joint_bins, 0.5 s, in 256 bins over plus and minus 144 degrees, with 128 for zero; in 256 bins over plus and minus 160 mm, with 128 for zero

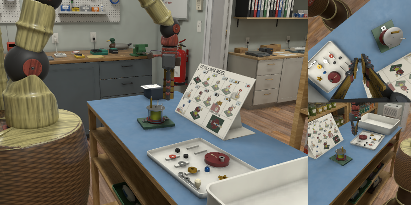R joints -2 17 19 99 -1 44 43, 585 17 200, -1 -1 -100, 64 77 -1, 11. Torso joints 269. Camera -143 -969 553, 53 79 -30, 84 -55 2

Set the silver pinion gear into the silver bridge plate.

118 134 127 120 128 131 132 15 128
